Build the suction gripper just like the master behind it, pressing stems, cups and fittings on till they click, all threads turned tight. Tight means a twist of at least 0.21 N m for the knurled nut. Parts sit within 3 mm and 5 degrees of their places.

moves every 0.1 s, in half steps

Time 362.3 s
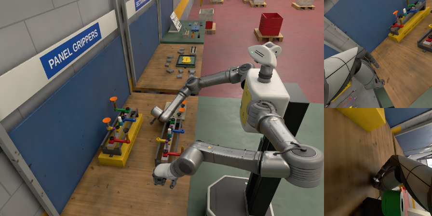C536 R485784591548585522453503588001t517539634i518564636m507547577r489543568e547704594 L491705385500600500593500462026t514479634i516420636m507453580r489456571e598639353

Rt503530487m500500497r500500497
R504504500t503529487m500500497r500500497
Rt503530487m500500497r500501497
R504502500t503530487m500500497r500501497
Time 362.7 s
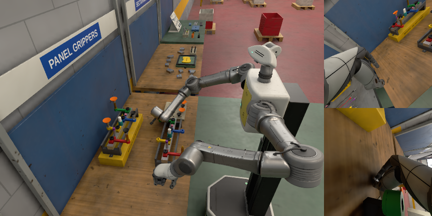C536 R485784591548585522453503588001t517539634i517564636m507548573r489544564e547704594 L491705385500600500593500462026t514479634i516420636m507453580r489456571e598639353

R504488500t503530487m500500497r500501497
R504472500t503530487m500500497r500501497
R503456502t503527488i505471487m500500497
R503450502t502519493i503479492m500500497r500501498
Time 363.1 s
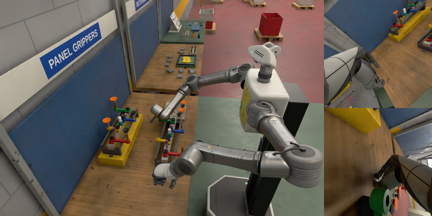C536 R485778590548585522453504588001t517539634i517564636m507548570r489545561e547701596 L491705386500600500593500462026t514479634i516420636m507453580r489456571e598639353

R503452502t502520492m500501497r500501499
R503464502t503523491i505475490
R503480502t503526489i505472488
Rt504529487i506470486
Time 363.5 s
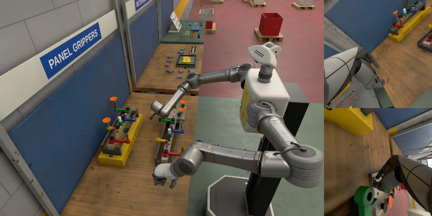C536 R485772590548585522453504588001t517538634i517564636m507549567r489546560e547698599 L491705385500600500593500462026t514479634i516420636m507453580r489456571e598639353

R502498501t504530486i506469485
Rt504530486
Rt504530487
Rt504530487i506468485
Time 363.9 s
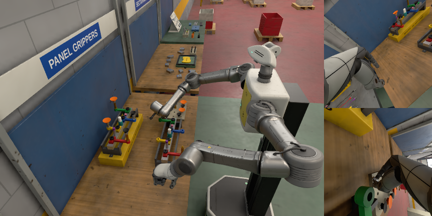C536 R485772590548585522453504588001t517539634i517564636m507549567r489546560e547698599 L491705385500600500593500462026t514479634i516420636m507453580r489456571e598639353

R503498502t504530487
R505498503t504530486
Rt504530486i506469485
Rt504530486
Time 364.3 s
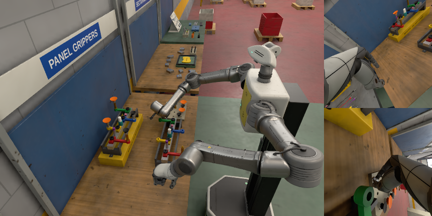C536 R485772591548585522453504588001t517539634i517564636m507549567r489546560e547698600 L491705386500600500593500462026t514479634i516420636m507453580r489456571e598639353

Rt504530486
Rt504530487
R502486501t504530487
R502464501t504530487e494476503
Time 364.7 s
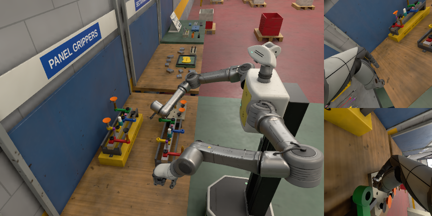C536 R485771591548585522453504588001t517539634i517564636m507549567r489546560e547697600 L491705385500600500593500462026t514479634i516420636m507453580r489456571e598639353

R501436498497496505500t504530486e498456524
R499416495491486516500t504530486e504428549
R499406490486476524500t504530486e516424565
R495402485481470528500t504530486e531430571
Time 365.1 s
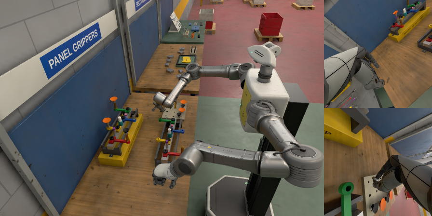C536 R484754589534592521442503582001t517539634i517564636m507549567r489546560e549684610 L491705386500600500592500462026t514479634i516420636m507453580r489456571e598639353

R490410478476468530500t504530487e536448565
R484416472473466531500t504530487
R480424467470464531500t504530487e544482556
R475434463467462529500t504530486e542498547
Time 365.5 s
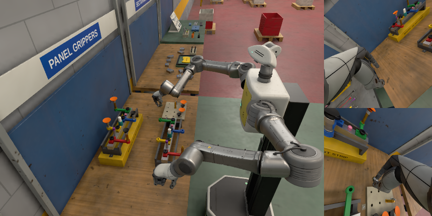C536 R479738582509599508423502564001t517539634i517564636m507549567r489546560e557676623 L491705385500600500593500462026t514479634i516420636m507453580r489456571e598639353

R474444457465460528500t504530486e540502542
R472452452462460526500t505530486e537504535
R473462447458460524500t505530486e532514528
R472472445456460523500t505530486e526524519
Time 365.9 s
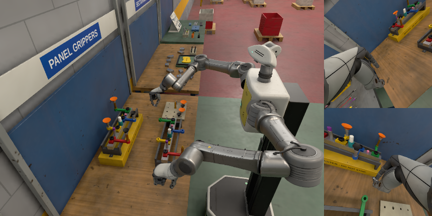C536 R472729570493598481408501539001t517539634i517564636m507549567r489546560e565677630 L491705386500600500593500462026t514479634i516420636m507453580r489456571e598639353

R473482438456460521500t505530486e523528516
R476490438453460517500t505530487
R481500433451460513500t505530487
R487508430453460510500t505530486
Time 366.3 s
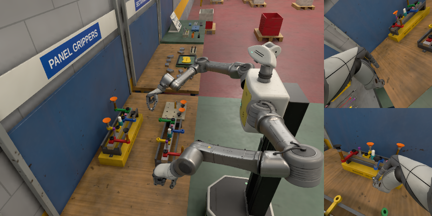C536 R467727554494586449401500511001t517539634i517564636m507549567r489546560e568682632 L491705386500600500593500462026t514479634i516420636m507453580r489456571e598639353

R495518428453462505500t505530486
R501522427452462503500t505530486
R507530428453464501500t505530486
R512536428457466498500t505530486
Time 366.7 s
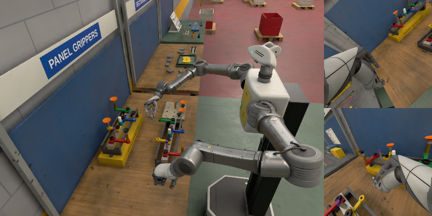C536 R468732538511566425401498484001t517539634i517564636m507549567r489546560e564687627 L491705385500600500593500462026t514479634i516420636m507453580r489456571e598639353

R520544426461468496500t505530486
R530550425462470494500t505530486
R534552429469476494500t504527488i505472487
R535554439481484496500t503519493i503480492r500501500
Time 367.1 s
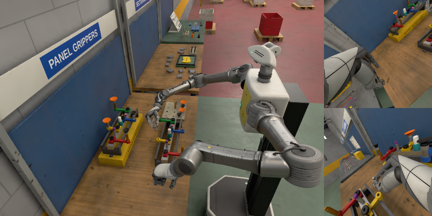C536 R474742522529545416406496466001t517539634i517564636m507549567r489546560e561707615 L491705386500600500593500462026t514479634i516420636m507453580r489456571e598639353

R529550454492492498500t503520493i503479492
R519544472t504523491i504476490
R511532488t504527489i505473488
R506514497500500500500t504520493i503480492
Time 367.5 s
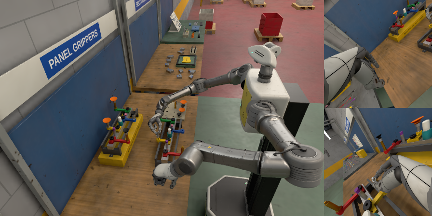C536 R478750517531543416407496464001t517539634i521564636m507549567r489547560e562715609 L491705385500600500593500462026t514479634i516420636m507453580r489456571e598639353

Rt503514495i497484494
Rt504515495i500485494
Rt504515495i501485495
Rt504516495
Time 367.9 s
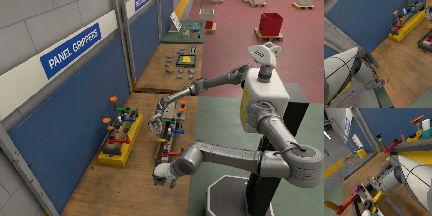C536 R478751517531543416407497464002t516538634i517564636m507549567r489547560e562716609 L491705386500600500593500462026t514479634i516420636m507453580r489456571e598639353

hold
Rt504515495
Rt504515495
Rt504515495
Rt505515495
Rt505515495
R502500501498500499500t505515495
R500504500499500497500t505515495
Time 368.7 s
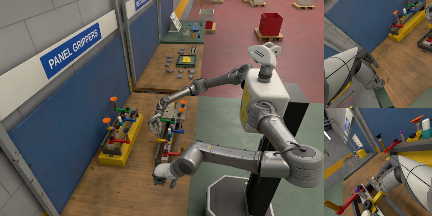C536 R478751517532543415407497464002t517538634i518564636m507549567r489547560e562716609 L491705386500600500593500462026t514479634i516420636m507453580r489456571e598639353

R500508500t505515495
R502510501t505515495
R503510502t505518494i502481493
R503510502t506521492i503478491
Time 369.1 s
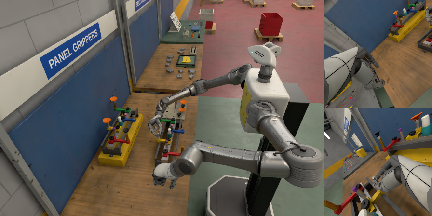C536 R477753517532543415407498464002t517538634i517564636m507549567r489547560e562717608 L491705385500600500593500462026t514479634i516420636m507453580r489456571e598639353

R503508502t506524490i504476490
R503508502t506527489i505473489
R502508501t507531486i506469486
R502512501
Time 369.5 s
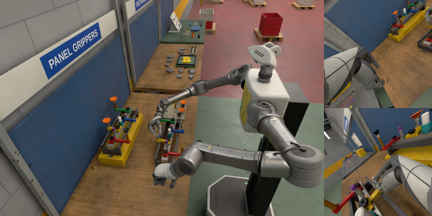C536 R477756516532543415407498464001t517539634i517564636m507549567r489547560e562718607 L491705385500600500593500462026t514479634i516420636m507453580r489456571e598639353

R503510502
R503506502
hold
hold
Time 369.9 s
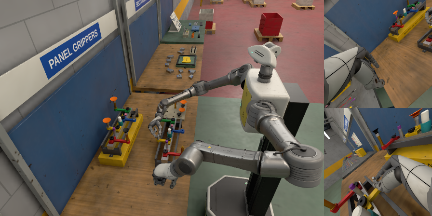C536 R477757517532543415407498464001t517539634i517564636m507549567r489547560e563719606 L491705386500600500593500462026t514479634i516420636m507453580r489456571e598639353

Rt505525490i504475490
Rt502510497i502490497
Rt500499500i499500500
R503498499i495501500
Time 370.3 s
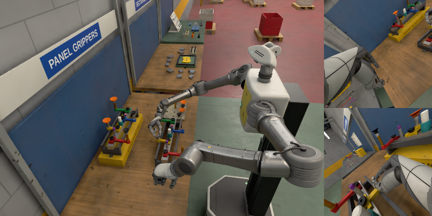C536 R477757517532543415407498464003t516537634i519565637m507549567r489547560e563719606 L491705386500600500593500462026t514479634i516420636m507453580r489456571e598639353

R503500499t500499500
Ri499500499
Rt500498500i499502499
Rt499494500i498506499m500500502r500499503
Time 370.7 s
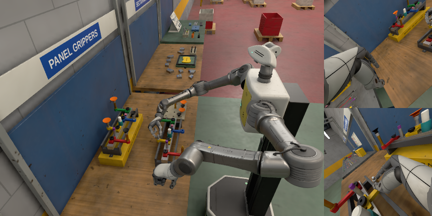C536 R477757517532543415407498464006t516535634i517567636m507549567r489547560e563720606 L491705385500600500593500462026t514479634i516420636m507453580r489456571e598639353

Rt499492500i498508499m500496505r500497506
Rt499495500i499504499m500499506r500497507
Rm500499508r500498507
Rt500501500i500499500m500501507r500499505
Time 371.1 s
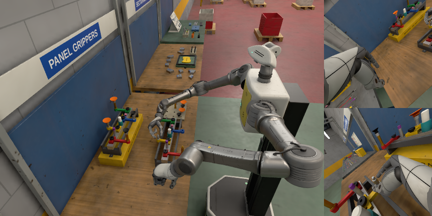C536 R477757516532543415407498464014t515529634i516573635m507547575r489544568e563720606 L491705385500600500593500462026t514479634i516420636m507453580r489456571e598639353

hold
Rr500500502
Ri500499500m500500502
hold
Ri500499500
R503494502
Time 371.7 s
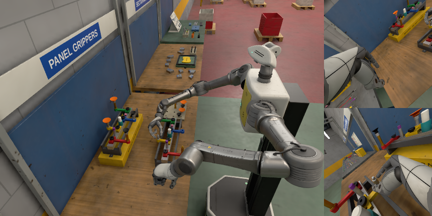C536 R477757517532543415407498464012t515530634i516572635m507547580r489544571e563720606 L491705385500600500593500462026t514479634i516420636m507453580r489456571e598639353

R503478502e493484505
R502460501e489470515
R502452501510500503500e484454523
R503456499521500508500
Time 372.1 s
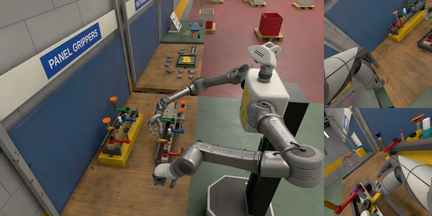C536 R477750516531547418407498464012t515530634i516572635m507547580r489544571e561714609 L491705386500600500593500462026t514479634i516420636m507453580r489456571e598639353

R503466499529500510500 L503496502
R504480498532500512500
R504486498532500512500
R506488497528500512500
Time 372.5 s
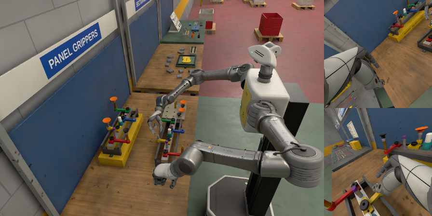C536 R477747516527567430407499463012t515530634i516572635m507547580r489544571e556698614 L491705385500600500593500462026t514479634i516420636m507453580r489456571e598639353

R506490497526500511500
R506492497525498510500
R504492498525500510500
R504492498525500510500
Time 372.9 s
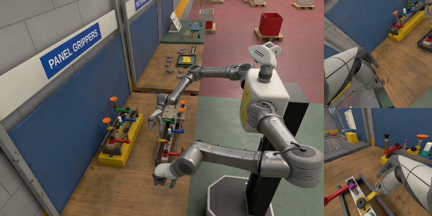C536 R477747516522580444407499463012t515530634i516572635m507547580r489544571e553689615 L491705386500600500593500462026t514479634i516420636m507453580r489456571e598639353

R505494496523500509500
R506494494523500509500
R507498495523500509500
R506498497523500509500
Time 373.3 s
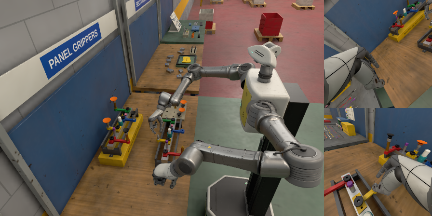C536 R478746516517589458407500463012t515530634i516572635m507547580r489544571e552687613 L491705386500600500593500462026t514479634i516420636m507453580r489456571e598639353

R505498496523500509500
R505498496525500510500
R505500496526498511500e482484478
R505502496526498511500
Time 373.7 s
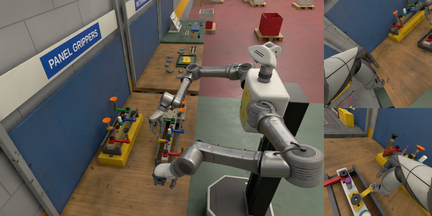C536 R478747515510596475407500462012t515530634i516572635m507547580r489544571e549685610 L491705386500600500593500462026t514479634i516420636m507453580r489456571e598639353

R505502496528500512500
R506504494531500511500
R506506494531500511500
R505508496526500511500
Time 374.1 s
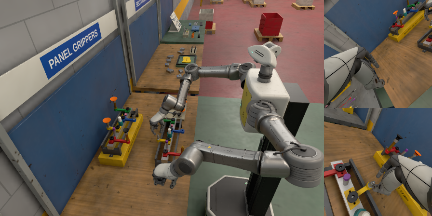C536 R478749515502600496407501463012t515530634i516572635m507547580r489544571e545683604 L491705385500600500593500462026t514479634i516420636m507453580r489456571e598639353

R505506499517500507500
hold
hold
hold
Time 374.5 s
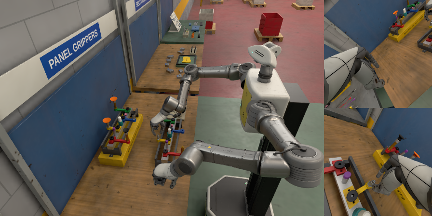C536 R478749515500600501407500463012t515530634i516572635m507547580r489544571e544683602 L491705386500600500593500462026t514479634i516420636m507453580r489456571e598639353

R501512503
R501524503t500502500i500498500
R502520504t501505500i501495500
R502506504500500500500
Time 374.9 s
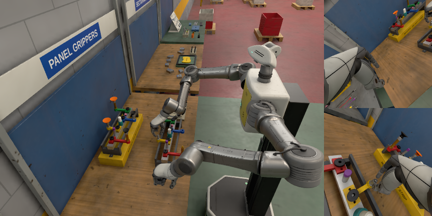C536 R478753515500600501407501462008t516533634i517569636m507547580r489544571e544686602 L491705385500600500593500462026t514479634i516420636m507453580r489456571e598639353

Rt501504500i501495500
Rt501504500i500495500
Rt501504500i500495500
Rt501504500i500495500
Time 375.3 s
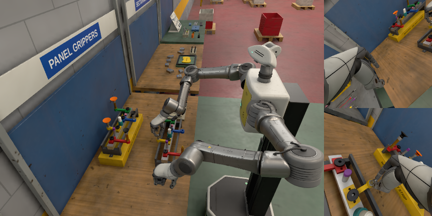C536 R478753515500600501407501463001t516538634i517563636m507547580r489544571e544686602 L491705386500600500593500462026t514479634i516420636m507453580r489456571e598639353

Rt501504500i500499500
Rt500502500
Rt500506498i501491497m500500499r500500499
R502502501t501507497i502489496m500500498r500500498
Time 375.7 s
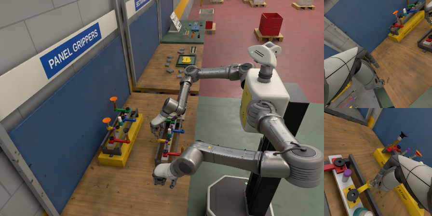C536 R478753515500600501407501463000t517540634i517562636m507547579r489544571e544685602 L491705386500600500593500462026t514479634i516420636m507453580r489456571e598639353

R502510501t501509497i502488496m500500497r500500497
R503518502t501510497i502489497m500500497
R505526503t501510497r500500498e498510492
R505534503t500507498i501494498e497514489
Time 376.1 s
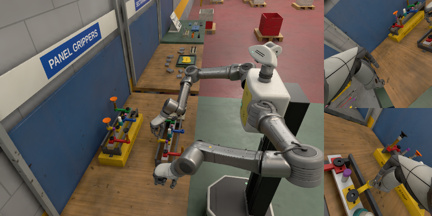C536 R478754515499600501407499463000t517540634i517560635m507547576r489544568e544686601 L492705386500600500593500462026t514479634i516420636m507453580r489456571e598639353

R503536502t500507498i501493498e501520491
R505536503
R505526503
R505516503t501505499i501495499
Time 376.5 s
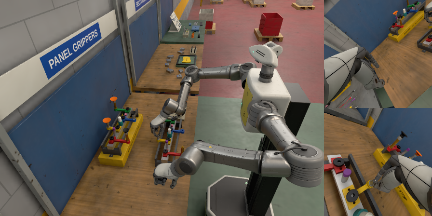C536 R477754515499600501407500463000t517539634i517560635m507547576r489544567e544686601 L492705386500600500593500462026t514479634i516420636m507453580r489456571e598638353

R505508503t500502500i500498500
R506500501t500499500i500501500
R508500502
Ri500501500
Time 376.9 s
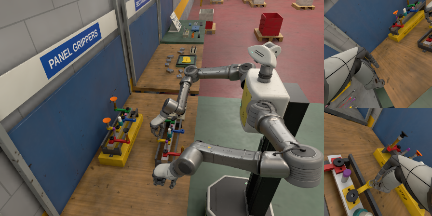C536 R478753515500600501407501463000t516537634i517562635m507547576r489544567e544685601 L491705385500600500593500462026t514479634i516420636m507453580r489456571e598639353

Rt500499500i500501500
Rt500497500i500503500
Rt499493500i499509499m500500501r500500501
Ri499511499m500500502r500500502
